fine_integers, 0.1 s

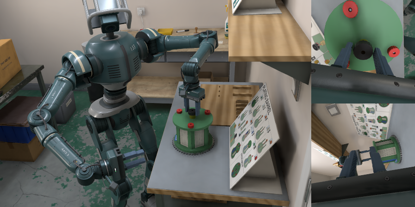R 565 -239 186, 27 96 -1, -1 -1 -100, 30. L 461 123 178, 1 1 -100, -99 -17 -1, 47. Base. Camera 1310 -680 905, -71 50 -50, 62 78 -8
56481,-23876,18558,-15669,2229,-2086,2966,46097,12311,17782,-23947,20205,6,4674,0,0,0

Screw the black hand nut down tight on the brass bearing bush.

56465,-23882,18537,-15670,2228,-2086,2966,46093,12323,17759,-24079,20054,2,4674,-1,0,0
